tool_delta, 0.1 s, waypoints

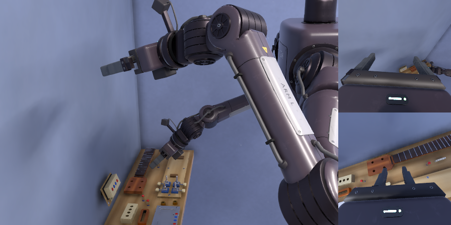R -75 663 1395, -68 72 14, 32 12 94, 42. L -91 163 831, -71 29 64, 66 -5 75, 110. Base. Camera 1592, -1 31 95, 100 3 0

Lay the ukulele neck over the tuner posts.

R507505505489499514500 L500500500500500500500 B500500500
